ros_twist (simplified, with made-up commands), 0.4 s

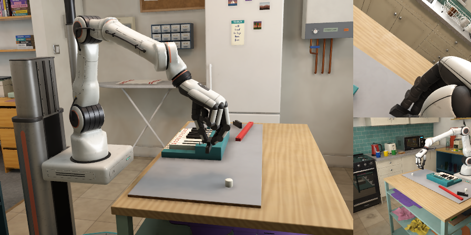R 610 -218 127, 0 -2 -100, 100 -4 0, 7, tips 21 52 177, 34 79 178, 8 81 178, -14 61 80, -31 59 72. Base. Camera 766 -1240 434, -24 94 -22, 97 24 -3

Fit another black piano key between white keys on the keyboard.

twist: {linear: {x: -0.078, y: 0.146, z: 0.000}, angular: {x: 0.01, y: 0.00, z: 1.24}}
gripper: {position: 0.000}
thumb: {thumb_x: 0.000, thumb_y: 0.000, thumb_z: 0.000}
index: {index_x: 0.000, index_y: 0.000, index_z: 0.000}
middle: {middle_x: 0.000, middle_y: 0.000, middle_z: 0.000}
ring: {ring_x: 0.000, ring_y: 0.000, ring_z: 0.000}
little: {little_x: 0.000, little_y: 0.000, little_z: 0.000}
cmd_vel: {linear: {x: 0.000, y: 0.000}, angular: {z: 0.000}}
